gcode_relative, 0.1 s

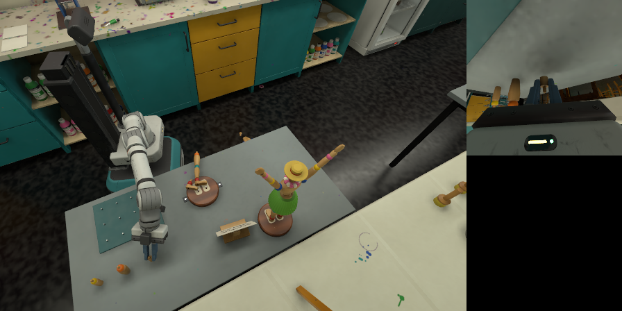R 261 -801 764, -14 -63 -77, 98 -21 0, 16. Base. Camera 525 -1020 1662, 7 57 -82, 99 -11 1

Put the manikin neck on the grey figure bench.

G91 G1 X-0.4 Y-0.4 Z-6.1 A0.0 B0.0 C0.0 S0.1
